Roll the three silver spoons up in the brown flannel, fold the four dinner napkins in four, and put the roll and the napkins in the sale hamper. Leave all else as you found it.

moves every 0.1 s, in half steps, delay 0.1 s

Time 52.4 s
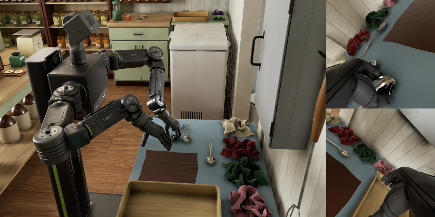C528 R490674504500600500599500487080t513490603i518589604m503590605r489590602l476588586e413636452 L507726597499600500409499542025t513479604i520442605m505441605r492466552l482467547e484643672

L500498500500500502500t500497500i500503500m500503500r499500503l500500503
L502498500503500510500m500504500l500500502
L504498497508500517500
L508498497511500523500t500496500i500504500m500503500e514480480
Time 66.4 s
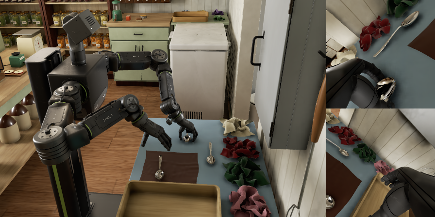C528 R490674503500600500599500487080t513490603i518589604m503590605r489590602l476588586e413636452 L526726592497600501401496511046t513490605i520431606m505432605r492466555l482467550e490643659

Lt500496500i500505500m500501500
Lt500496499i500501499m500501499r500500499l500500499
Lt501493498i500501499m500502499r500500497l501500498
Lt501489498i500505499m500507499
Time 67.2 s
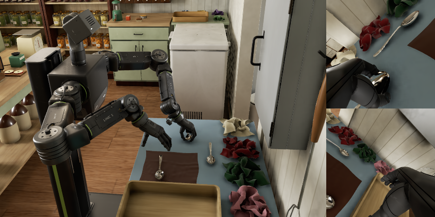C528 R490674503500600500599500487080t513490603i518589604m503590605r489590602l476588586e413636452 L526726592496600501401496511019t514474603i520442605m505443604r492466552l482467547e490643659

Lt499502501r500499498
Lt499501500m500501500l500499499
Lt500498500i500501500e503492494
L502498500501500508500t500494499i499503500m500503500r499499499l500499499
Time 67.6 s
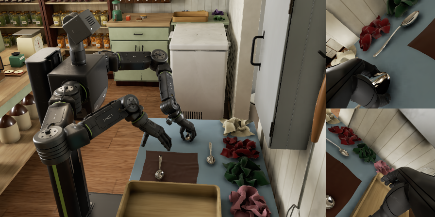C528 R490674503500600500599500487080t513490603i518589604m503590605r489590602l476588586e413636452 L526726592496600501401496511019t513476604i520443605m505444604r492466550l482466545e490643659

L504498499502500516500l500499498
L508498501503500524500t500494499i500504500m500503500r500499498
L508498501501500526500i500504499m500503499
L508500501502500528500t501492498i500504499m500504499r500499498l500500499
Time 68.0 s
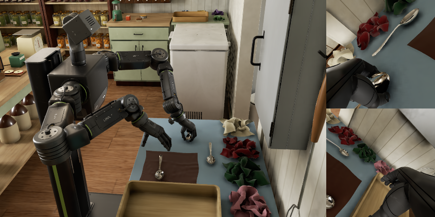C528 R490674503500600500599500487080t513490603i518589604m503590605r489590602l476588586e413636452 L527726592489599502401488511014t513473604i519446605m505447604r492465548l482465544e491641657

L508500499502500528500t501490497i499504499
L508498499502500528500t501488496m499503499
L508498499502500528500t500487496i500504500m499504499
L508500501502500528500t500486495i500504499m499504498
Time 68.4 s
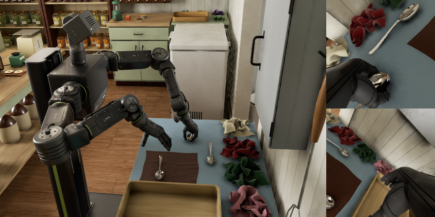C528 R490674503500600500599500487080t513490603i518589604m503590605r489590602l476588586e413636452 L528726591474596503404474511012t513473604i519448604m505449604r492464547l482465543e492640655

L508500501504500528500t500485495i500505499m500505498
L508500501504500528500t501482494i499505499
L508500499503500526500t501481493i499505499m500505498
L506500499501500520500
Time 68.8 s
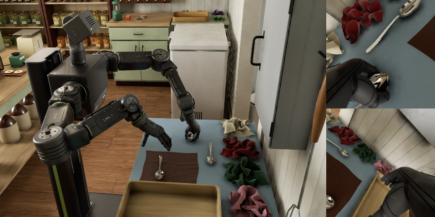C528 R490674503500600500599500487080t513490603i518589604m503590605r489590602l476588586e413636452 L529726592460591505409459510010t514472604i519449604m505450604r492464547l482465543e493641652

Lt500482493
hold
hold
hold
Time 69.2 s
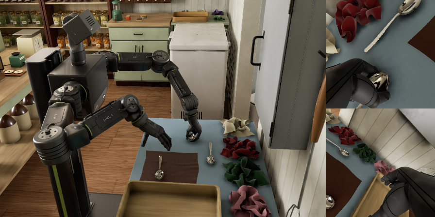C528 R490674503500600500599500487080t513490603i518589604m503590605r489590602l476588586e413636452 L529726591453588505412453510010t514472604i519449604m505450604r492464547l482465543e493642650

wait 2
L498494502
L498488502t499482493
L498480500
L496474499e500482502
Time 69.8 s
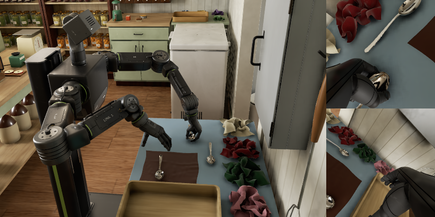C528 R490674503500600500599501487080t513490603i518589604m503590605r489590602l476588586e413636452 L529725591453588505412453510010t514471604i519448604m505450604r492464547l482465543e493642650

L494470497e500478502
L493470495
L491470489
L485470480500502500500t498484493
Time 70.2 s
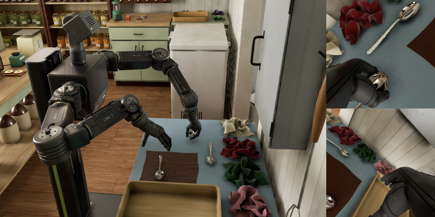C528 R490674503500600500599500487080t513490603i518589604m503590605r489590602l476588586e413636452 L529721591454588505412453510007t513469603i519449604m505450604r492464547l482465543e493639650

L479470466t502488495i499508498m500506498
L474470457500504500500t502497499i500504499m500504499
L472474455t502500501i500503500m500503500
L475480461t501496499i500504499m500504499
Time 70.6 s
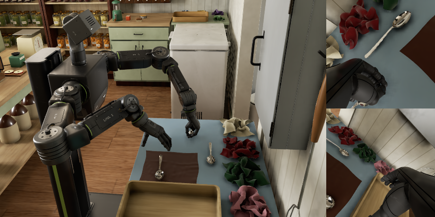C528 R490674503500600500599500487080t513490603i518589604m503590605r489590602l476588586e413636452 L526716586454588506412453511000t513460600i519453603m505454603r491464547l482465543e493636649

L482488474t499507505i501500502m500500503r500502509l501502507
Lt499506504i501501501m500501502
Lt499504503i500502501m500502501
Lt500499501i500505500m500504500r500500502
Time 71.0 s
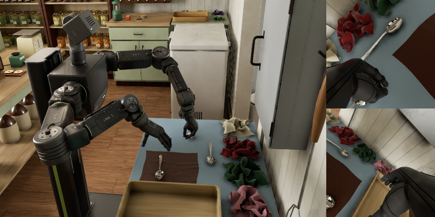C528 R490674503500600500599500487080t513490603i518589604m503590605r489590602l476588586e413636452 L523715581454588506412453511000t512465604i520454605m505455605r492466555l482467549e494635646

Li500504500m500501500
L501500506499500496500t500499500i500502500
L504502514499500492500
L509504521498498486500t500505500i501495500m500495500
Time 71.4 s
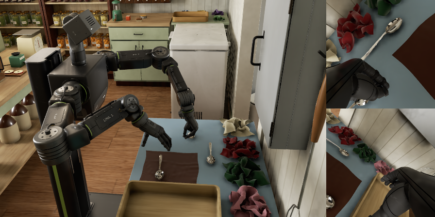C528 R490674503500600500599500487080t513490603i518589604m503590605r489590602l476588586e413636452 L523715581454589506412454511000t512465605i520457606m505456605r492466556l482467550e494635646

L512504531498498482500t500503500i500496500m500498500
L515506536497498478500t500505500i499494500m500495500
L517508540497498474500t500502500i499497500m500499500
L520510544496498470500t500505500i500495500m500495500
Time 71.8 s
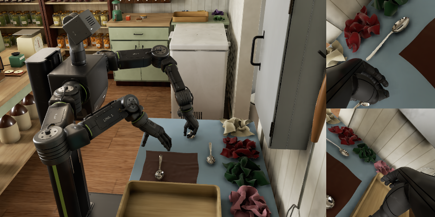C528 R490674503500600500599500487080t513490603i518589604m503590605r489590602l476588586e413636452 L526716586463593505408462511004t512469605i520452605m505452605r492466556l482467550e493635650

L520510546496498470500t500502500i500498500m500498500
L520510546496498468500t500505500i500495500m500494500
L520510546496496470500t500501500i500499500m500498500e487502540
L518510542496496472500t500505500i500495500m500495500
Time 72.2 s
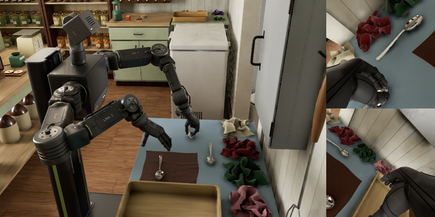C528 R490674503500600500599500487080t513490603i518589604m503590605r489590602l476588586e413636452 L530718592478597502403477510013t512473605i520448605m505448605r492466556l482467550e492635656

L517508538497498474500t500501500i500499500m500499500
L515508534499498478500t500506500i500495500m500495500
L512506527498498482500t500507500i500494500m500494500
L507502519498498488500
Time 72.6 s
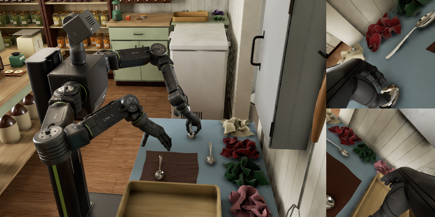C528 R490674503500600500599500487080t513490603i518589604m503590605r489590602l476588586e413636452 L533719598491600501401491509020t512477605i520444605m505444605r492466556l482467550e490636661

hold
L501500504499500496500
hold
hold
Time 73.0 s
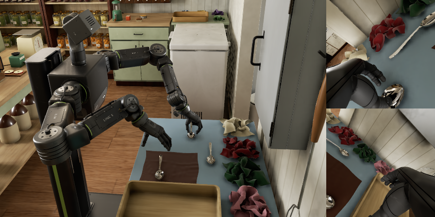C528 R490674504500600500599500487080t513490603i518589604m503590605r489590602l476588586e413636452 L534719599495600500401495509030t512482605i520440605m505440605r492466556l482467550e489637663

hold
L498502502
L498504502
L498508502
L498512502
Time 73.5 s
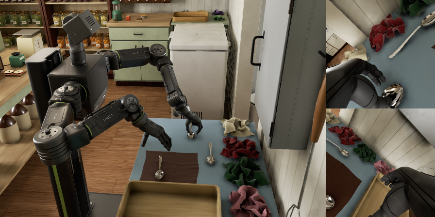C528 R490674504500600500599500487080t513490603i518589604m503590605r489590602l476588586e413636452 L534720599495600500401495509030t512482605i520439605m505440605r492466556l482467550e489637663

L496516503
L496516503500500498500
L496518501
L496518501
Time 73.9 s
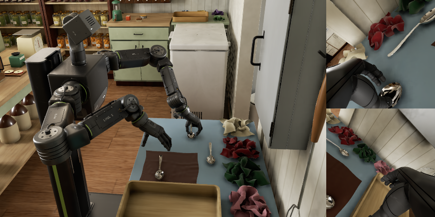C528 R490674503500600500599500487080t513490603i518589604m503590605r489590602l476588586e413636452 L534722599495600500400495509030t512482605i520439605m505440605r492466556l482467550e489639663

L498516500
L498516500
L498512502500500498500
L498510502
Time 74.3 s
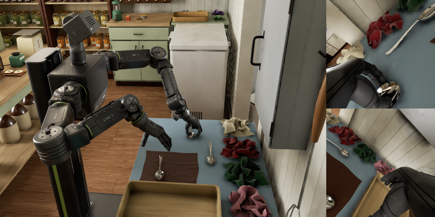C528 R490674503500600500599500487080t513490603i518589604m503590605r489590602l476588586e413636452 L534725599496600500400496509030t512482605i520439605m505440605r492466556l482467550e489641663

Le501500496
Lt501500500
hold
Lt501500499
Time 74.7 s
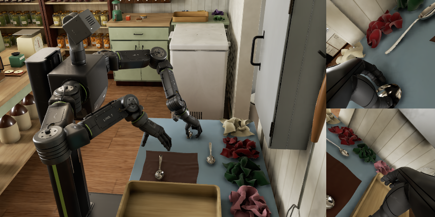C528 R490674504500600500599500487080t513490603i518589604m503590605r489590602l476588586e413636452 L534726599496600500400496509030t512482605i520439605m505440605r492466556l482467550e489641662

hold
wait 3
L494500501i500501500m500501500
L492500499t501495500i500503499m500503499r500500499
L490500499500498502500t501489498i499507498m500506498r500500498l500500498
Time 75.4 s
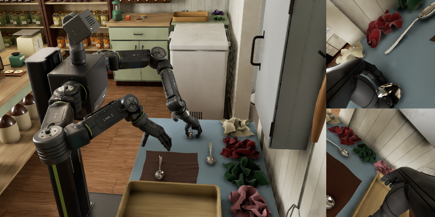C528 R490674504500600500599500487080t513490603i518589604m503590605r489590602l476588586e413635452 L533726599496600500400496509029t512482604i520440605m505440605r492466555l482467550e489641662

L490500499501498504500t501488498i499507499m500506498r500500497
Lt502485496i499508499m500508498l501500498
L494500501501500506500t501491498m500505499r500500498l501500498
L496500501501500508500t501490497i500506498m500506498r500500498
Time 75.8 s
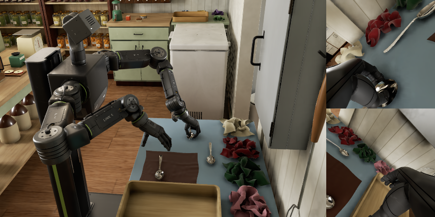C528 R490674503500600500599500487080t513490603i518589604m503590605r489590602l476588586e413635452 L532726599495600500400495508008t514469601i519448604m505448603r492466553l482467548e489641662

L500500500501500510500t500495498i500503499m500503499r500500498l500500498
L502500502502500514500t500501501i500499501m500500501r500500498l500500498
L504500501503500520500t500499500i500502500m500502500r500499498
L506500501503500524500t500497500i500503500m500503500l500499499
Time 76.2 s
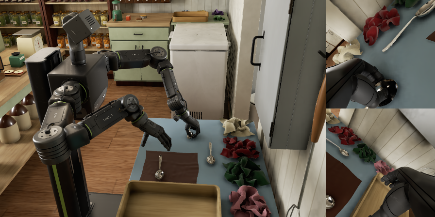C528 R490674503500600500599500487080t513490603i518589604m503590605r489590602l476588586e413635452 L532726599489599501401489508005t514467601i519449604m505449603r492466550l482467545e490640661

L506498501502500530500t500495499i500505499m500505499
L508498501502500534500t500493498r500499499
L510498501503500538500t501491497i499504499m499505498l500499499
L514498500503500540500t501490497i499505499m499505498e513506460
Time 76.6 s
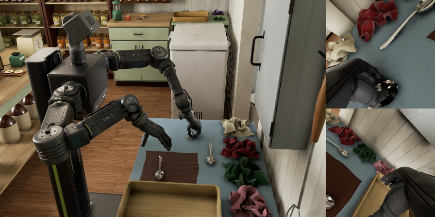C528 R490674503500600500599500487080t513490603i518589604m503590605r489590602l476588586e413635452 L533726599473596503404473508002t513466602i519452604m505452603r492465549l482466545e491639659

L514498498501500540500t501490496m500506498r500499499e511510460
L510498499500500530500t501489496i499506498m500506498
Lt501487495i499507498m500507498r499499499
Lm499507497l500500499
